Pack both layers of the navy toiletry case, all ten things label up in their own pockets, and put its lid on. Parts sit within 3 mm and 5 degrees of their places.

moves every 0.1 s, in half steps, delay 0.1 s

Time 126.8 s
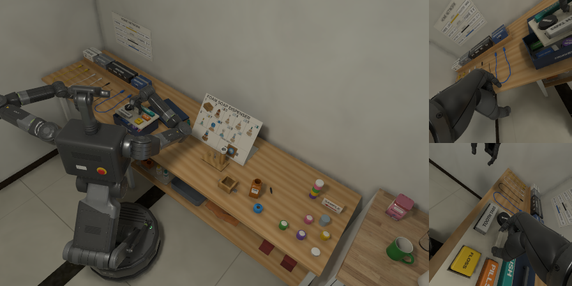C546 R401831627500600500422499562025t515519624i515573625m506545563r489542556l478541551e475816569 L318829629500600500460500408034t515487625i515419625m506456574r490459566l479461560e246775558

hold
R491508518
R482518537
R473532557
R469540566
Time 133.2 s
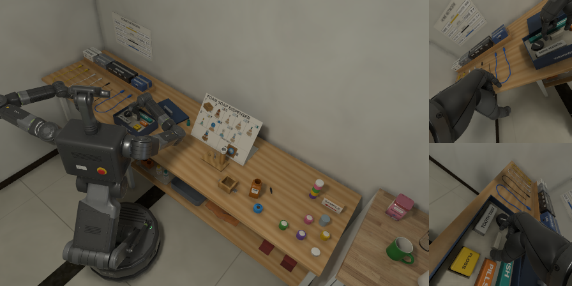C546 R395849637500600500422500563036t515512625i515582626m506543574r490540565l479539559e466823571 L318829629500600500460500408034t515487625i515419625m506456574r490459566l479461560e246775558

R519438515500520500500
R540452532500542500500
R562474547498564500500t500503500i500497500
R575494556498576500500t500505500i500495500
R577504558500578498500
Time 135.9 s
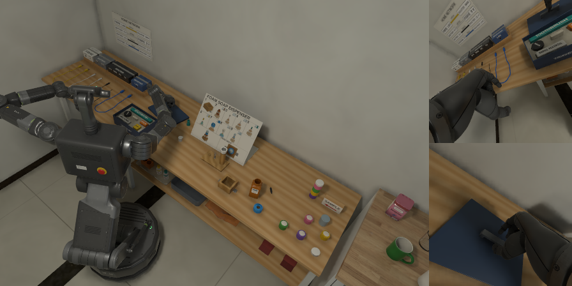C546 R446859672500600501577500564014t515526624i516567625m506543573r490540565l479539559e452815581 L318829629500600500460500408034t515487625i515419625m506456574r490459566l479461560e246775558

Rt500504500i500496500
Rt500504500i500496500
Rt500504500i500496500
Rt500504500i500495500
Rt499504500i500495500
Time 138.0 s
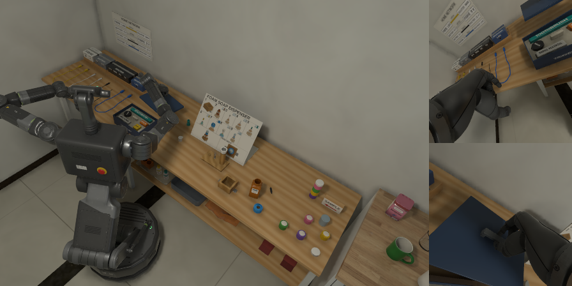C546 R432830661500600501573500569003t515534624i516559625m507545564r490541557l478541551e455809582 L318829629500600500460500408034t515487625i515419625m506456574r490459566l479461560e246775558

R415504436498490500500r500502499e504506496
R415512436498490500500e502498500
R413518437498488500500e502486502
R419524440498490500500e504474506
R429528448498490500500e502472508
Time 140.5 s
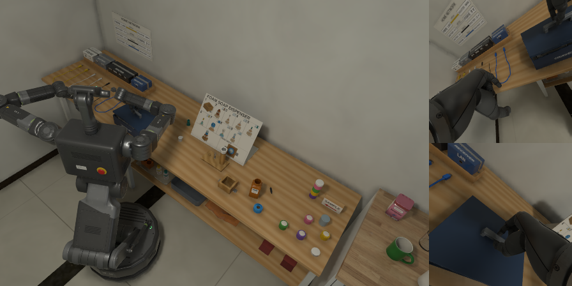C546 R397841637496600498564504577003t517534624i516559625m507545563r490543556l478541551e453797586 L318828629500600500460500408034t515487625i515419625m506456574r490459566l479461560e246775558

R488504501e494492504
R490506501500500498500
R492508500502500496500
R494510500502500494500
R494512502502500492500
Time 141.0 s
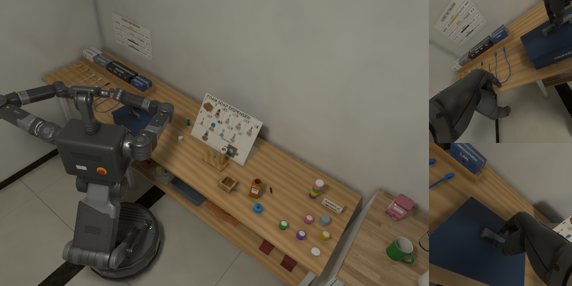C546 R395843637498600498564503577003t516534624i516559625m507545563r490543556l478541551e452796587 L318829629500600500460500408034t515487625i515419625m506456574r490459566l479461560e246775558

R496512502
R498512502502500494500
R498510502
R498506502500500496500
hold
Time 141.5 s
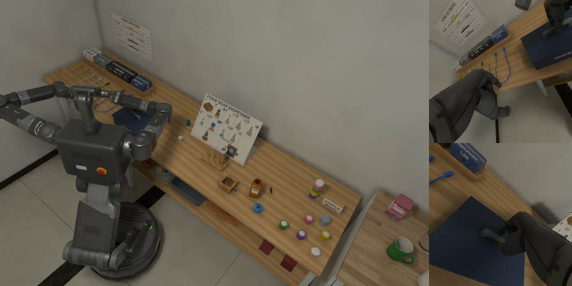C546 R395845637503600500564498577003t516534624i516559625m507545563r490543556l478541551e449797587 L318828629500600500460500408034t515487625i515419625m506456574r490459566l479461560e246775558

hold
R500508502t502512496i501488496
Rt500504499i500496499
Rt500499500i500501500
R498506502t500499500
R498504502t500498500i500502500
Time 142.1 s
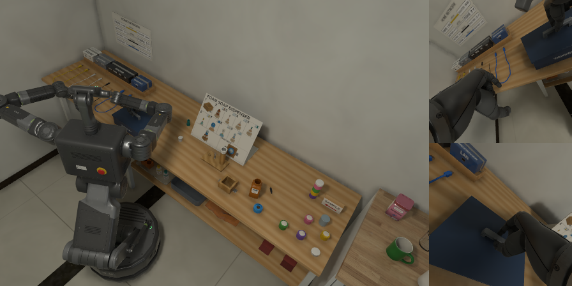C546 R395846637504600500564497577006t515532624i516561626m507545563r490543556l478541551e449797587 L318829629500600500460500408034t515487625i515419625m506456574r490459566l479461560e246775559

R498500502t500498500i500502500
Rt500495500i500505500m500500502r500499501l500499501
Rm500500504r500499502l501498503
Ri499503500m500499504r500498506l501498505
Rm500500506r500499504
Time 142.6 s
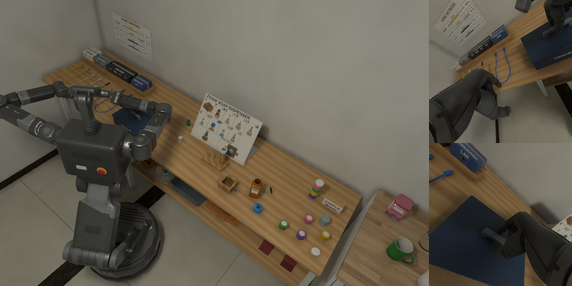C546 R395846637504600500564498577013t515527624i516566626m507544567r490541559l479539554e449797587 L318829629500600500460500408034t515487625i515419625m506456574r490459566l479461560e246775558

R500498502t500499500
R500482502m499501504r500498503l500500502
R500464502r500498503e506466502
R502452498m500500502r500499503l500500502e512446503
R511446491l500500502e522434499
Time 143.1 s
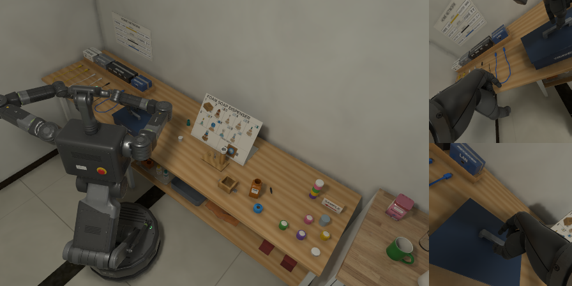C546 R395839637504600500564497577014t515526624i515567626m506545572r490539564l479539558e450791587 L318828629500600500460500408034t515487625i515419625m506456574r490459566l479461560e246775558

R534446470r500501501e549424488
R559446449t500497500i500503500m500499501r500501501e573408474
R578452432t500492500i500509500r500501501e588404458
R584456424t500488500i500512500m500499501e589406447
R588460420t500491500e595432435
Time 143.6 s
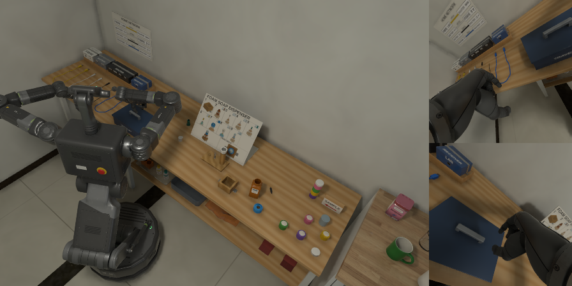C546 R408827625504600501563497577022t515521624i515573626m506544574r490540566l478539559e462774583 L319828629500600500460500408034t515487625i515419625m506456574r490459566l479461560e246775558

R588464420e598460429
R578472428e582460428
R565476439e568462431
R546482458e549476446
R529490473
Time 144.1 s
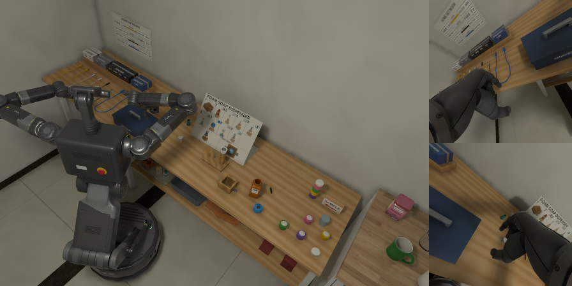C546 R428819606503600501564497577032t515514624i515579626m506543574r490540566l478539559e483760566 L319828629500600500460500408034t515487625i515419625m506456574r490459566l479461560e246775558

R515496489
hold
hold
hold
hold
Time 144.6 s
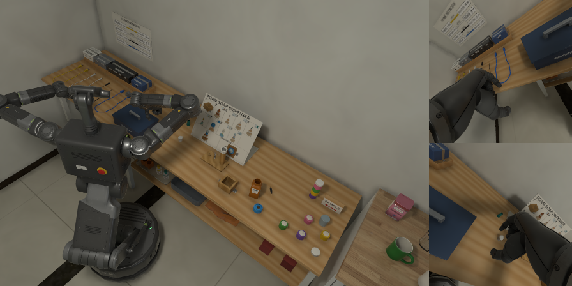C546 R432818604504600500564498577032t515514624i515579626m506543574r490540566l478539559e487759562 L318829629500600500460500408034t515487625i515419625m506456574r490459566l479461560e246775558

hold
R498500504
hold
hold
hold
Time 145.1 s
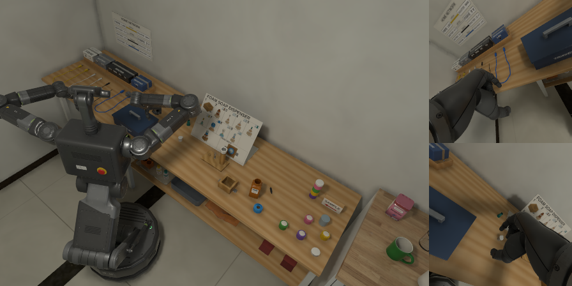C546 R431818604504600500564498577032t515514624i515579626m506543574r490540566l478539559e487759562 L318829629500600500460500408034t515487625i515419625m506456574r490459566l479461560e246775558

done
